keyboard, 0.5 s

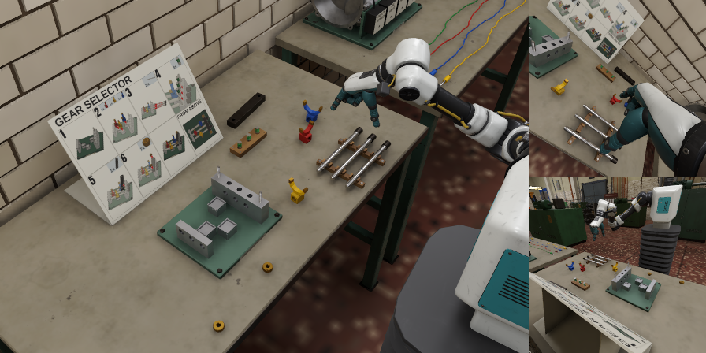R 233 896 1082, 0 100 1, -85 0 53, 72, tips 15 -12 123, 15 106 124, 6 44 75, -10 40 66, -22 39 59. Base. Camera 1954, 1 72 69, 100 -1 0

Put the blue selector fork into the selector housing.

> d2 f4 w7 x1 B 26 -86 8.3
